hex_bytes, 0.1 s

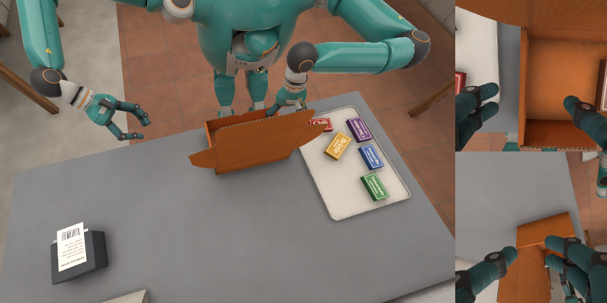R -270 563 324, 65 75 -11, 16 1 99, 29, tips 0 -24 145, 12 23 146, -12 23 147. L 182 616 382, 3 99 -14, -97 -1 -22, 71, tips 0 44 145, 12 -43 147, -12 -44 146. Base. Camera 753, -1 92 40, 100 1 0

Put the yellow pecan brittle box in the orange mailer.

800800800800800800C318008008008008008008008008007FC6E38008057F983D6568008318008007D18008007E4800800800800
